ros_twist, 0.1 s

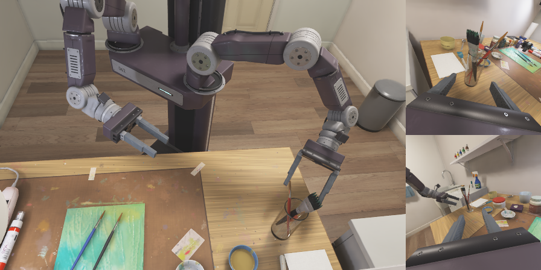R 376 243 209, -8 97 -23, 100 8 1, 47. L 198 638 115, 86 0 -51, 0 -100 0, 92. Camera 724 567 796, -58 -31 -75, -55 83 8

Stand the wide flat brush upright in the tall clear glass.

finished: true
